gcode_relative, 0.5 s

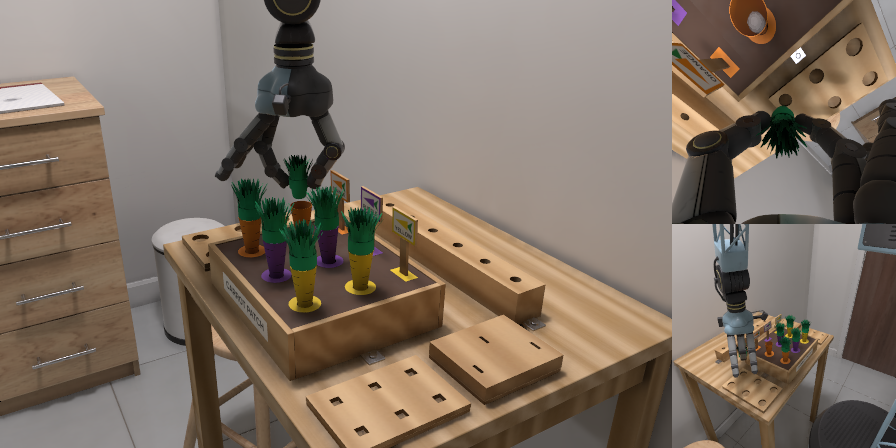R 450 422 123, 0 0 -100, -86 51 0, 27, tips 0 -28 176, 30 116 165, 0 23 178, -30 116 164. Camera 217 -503 472, 28 87 -42, 95 -31 0

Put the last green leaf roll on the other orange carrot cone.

G91 G1 X-18.5 Y-84.1 Z43.4 A-0.3 B0.2 C-5.5 S12.4
M100 (index) 0.0 -0.9 0.8
M100 (ring) 0.0 -1.2 1.0
